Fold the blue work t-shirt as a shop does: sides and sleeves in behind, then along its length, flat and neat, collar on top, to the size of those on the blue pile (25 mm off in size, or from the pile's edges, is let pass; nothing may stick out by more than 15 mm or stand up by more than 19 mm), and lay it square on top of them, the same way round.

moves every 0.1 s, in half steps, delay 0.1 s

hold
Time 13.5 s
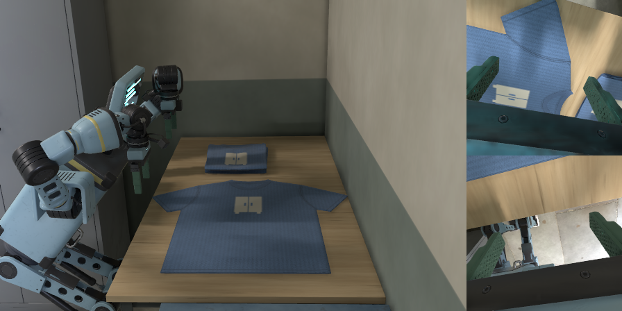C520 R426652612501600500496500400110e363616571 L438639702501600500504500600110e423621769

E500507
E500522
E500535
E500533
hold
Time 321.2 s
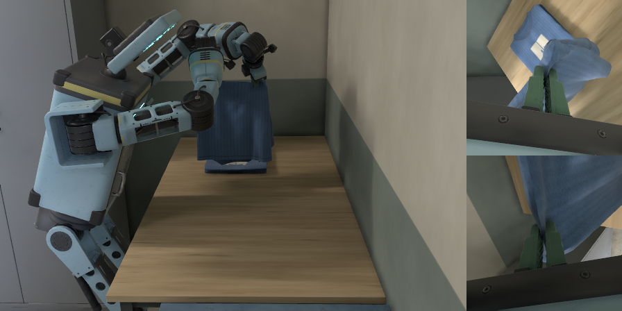C520 R477599725502574567497567426006e471596621 L517598724503574567540561431005e460555741

R500518498 L500516498498508508500
R500518498498500500500 L500518498498508506500
R500518498498500500500 L500518498498508506500
R500516498498500500500 L500516498498508506500
R500516498498500502500 L500516498498508508500
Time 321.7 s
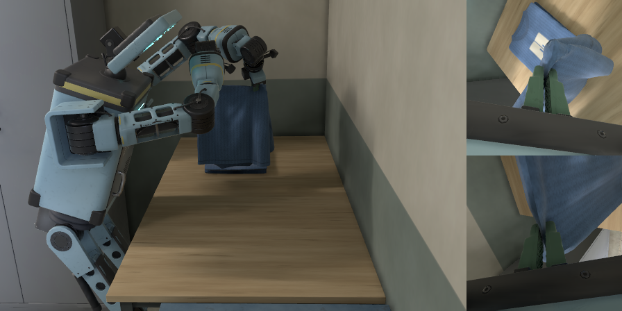C520 R477604725503576565497565424006e472598621 L517602724503575566531562428005e461557742

R500518498498500502500 L500516498498508508500
R500518498498500500500 L502516496496508506500
R500516498498500500500 L500516498496508506500
R498516498498500500500 L500516498498508508500
R498516498498500500500 L500516496498506506500
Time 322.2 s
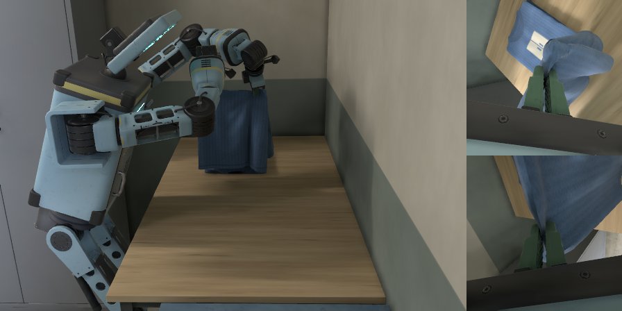C520 R477608725502577564497564423006e472601620 L517607723503577564521562424005e463559744

R500518490496500500500 L500518490498504504500
R499520482496500500500 L499518484496502502500
R499520478496500500500 L499520478496500500500
R499518478496500500500 L499518478494500500500
R499518480496500500500 L499518478
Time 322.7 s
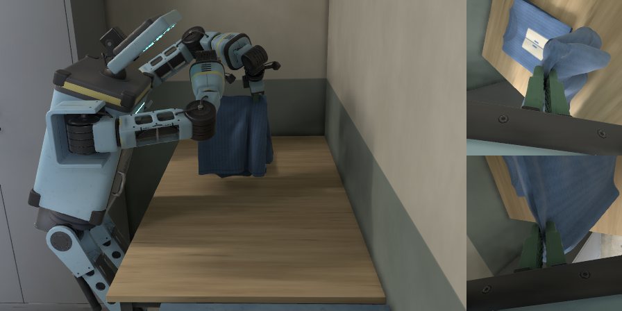C520 R476613721502579561497561421006e473603618 L517612720502579561517560422005e464562743

R499518480496500500500 L499518480496500500500e504502488
R499520480494500500500 L499520480494500500500
R497520478494500500500 L497518478494500500500
R499518480496500500500 L497518478496500500500
R499520478496500502500 L499520478496500500500
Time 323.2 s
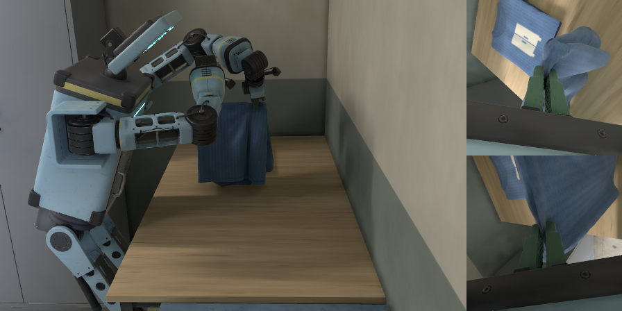C520 R476619716502582557497557418006e474606614 L517617714502582558516557419005e466563741

R499518478496500502500e503502482 L501518480494500500500
R499518480494500500500 L499518480494500500500
R499516480 L497518480496502500500
R497518480496500500500 L497518478496502500500
R499518478494500500500 L499516478494500502500
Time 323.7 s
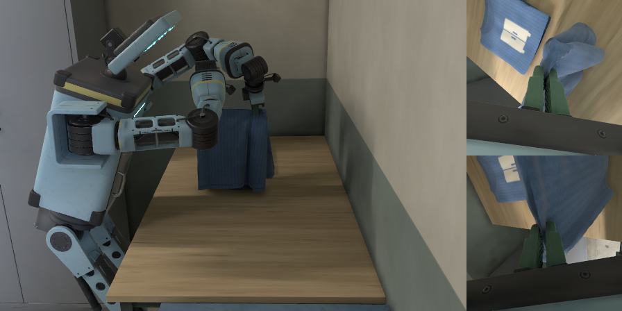C520 R476624710502584554497554416006e474607609 L517622709502584554516553417005e468566739

R499518478494500500500 L499516478494500502500
R499518480496500500500 L499518480494500500500
R499518480496500500500 L499518480496502500500
R499518478494500502500 L499518478496502500500
R497518478494500502500 L499518478494500500500e506504486
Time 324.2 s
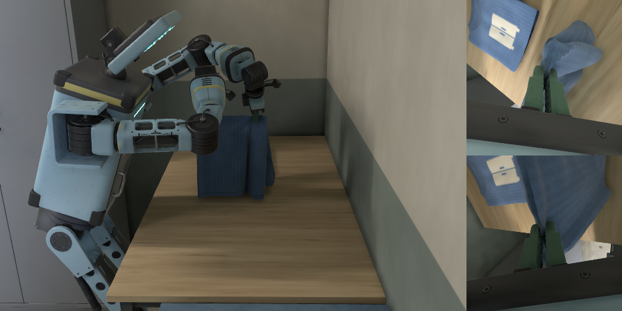C520 R476629705502586550497550414006e475610605 L516627703502586551515550415005e470569736

R499520478496500500500 L499520478494500500500
R499522478496500500500 L499520478494502500500
R497522478494500500500 L499522478
R499522476494500500500 L499522478496500500500
R499522476496500500500 L499522476494500502500
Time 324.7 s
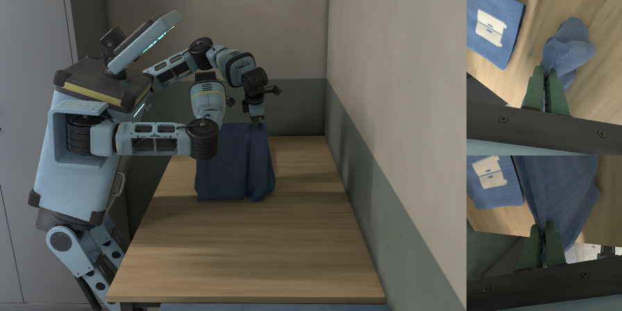C520 R475634699502589546496546411006e475612600 L516632697502588547514546412005e471571733

R499522476496500500500 L499522476494502502500
R499520478494500500500 L499520476494502500500
R499522478494500500500 L497522478
R499522478494500500500 L499522478496500500500
R499520478 L499520478494500500500
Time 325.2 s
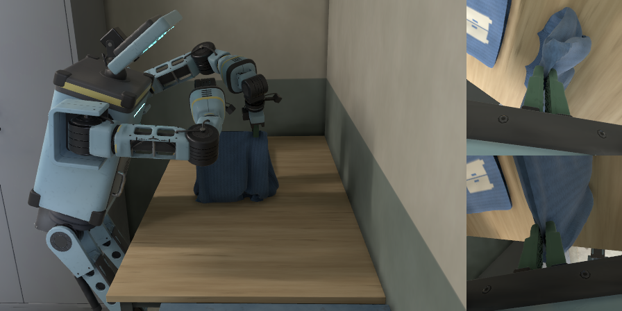C520 R475640692502591542496542409006e475615595 L516639691501590543513542410005e473575730

R500512486 L500512486
R500504496498500500500
hold
hold
hold
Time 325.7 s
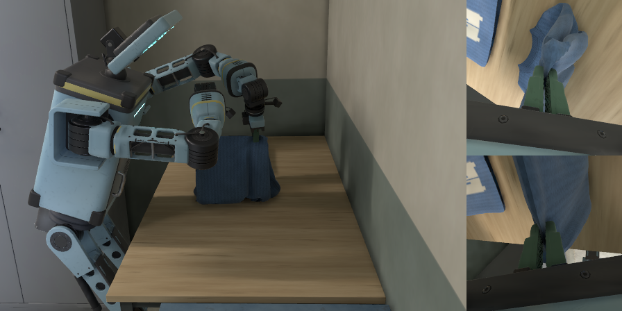C520 R475643689502591540497540409006e474616593 L516641688501591541513540409005e474577729

hold
hold
hold
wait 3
R500512486498500500500 L500512488498502500500e502500488
R497524474494500500500 L499524476494502500500
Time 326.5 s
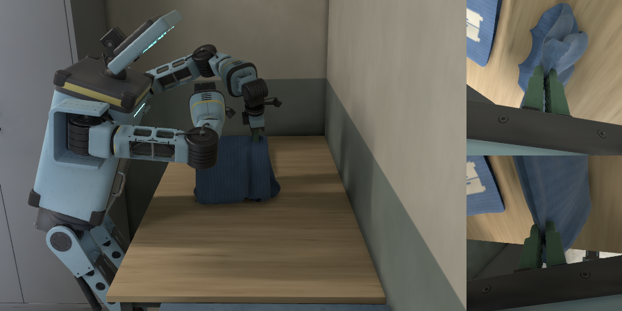C520 R475643689502592540497540409006e474616593 L516642688501591540513540409005e474577729

R497530468494500502500 L499530468494502500500
R499528470494500500500 L499528468494502500500
R499530470494500500500 L499530470492502502500
R499528472492500500500e495504476 L499528472492502502500
R499528470492500500500e495504478 L497528472494502500500
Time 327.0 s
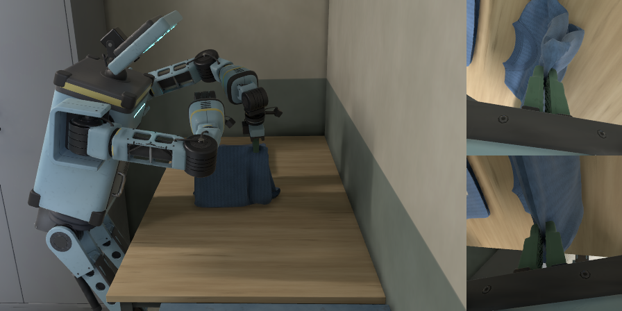C520 R475651681501594535496535407006e473620587 L516649680501594535511535407005e475581725

R499528470494500500500e495508476 L499528470494502500500
R499532470494500502500 L499530470492502500500
R499528470494500500500 L499528470492502500500
R499526470492500500500 L499528472494502500500
R497528470492500500500 L497530470494502500500
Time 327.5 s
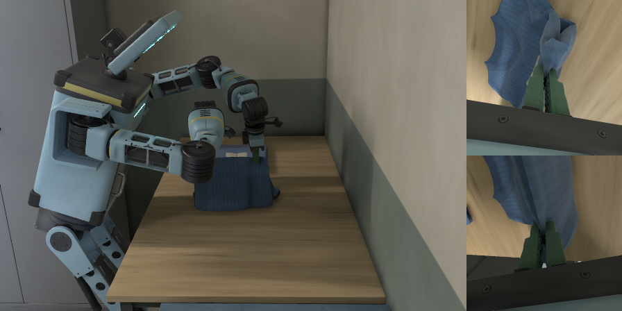C520 R475659673501595530496530405006e472622581 L516657672501595530509529405005e477586721

R497530470494500500500 L499528470494502500500
R499530470494500500500 L499528470494502500500
R499528470494500500500 L499528470492502500500e503518480
R499526472494500502500 L499528472492502500500e501514482
R499528472494500502500 L499528472494502500500
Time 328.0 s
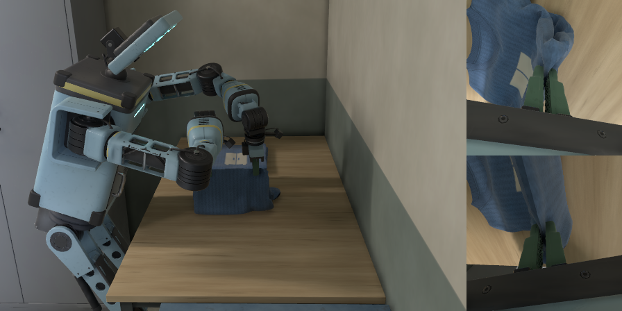C520 R474667665501597524496524403006e470625575 L515665664501597524507524403005e478592716

R499530470492500500500 L497530470494502500500
R499528470492500500500 L497530470492502500500
R499528470494500500500 L499528472492500500500
R497528470494500500500 L499528472494502502500
R497528470494500500500 L499528470494502500500
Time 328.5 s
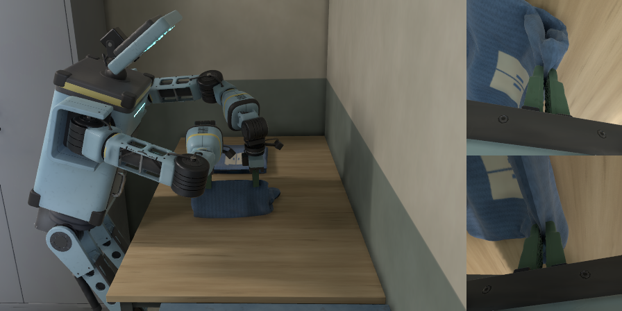C520 R474675657500598519496519402006e467628570 L515673656501598518506518402005e478597711

R499528472494500500500 L499528470494502500500
R499528472494500500500 L499528470494502500500
R499528470494500500500 L499530470492502500500
R499528470492500500500 L499528472492502500500
R499528470492500500500e491500484 L499528472494502500500
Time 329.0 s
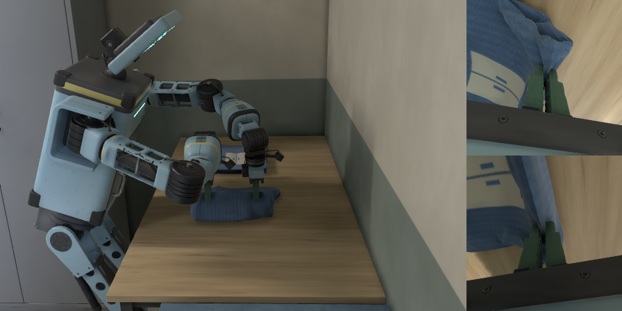C520 R474683649500599513496513401006e464630565 L515681648501599513503513401005e477604705

R499528470494500500500e491500482 L499528470494502500500
R499528470494500500500 L497528470494502500500
R497530470494500500500 L497530470494502500500
R499526470494500500500 L499526472492500500500e493518476
R499526472494500500500 L499528472492500500500
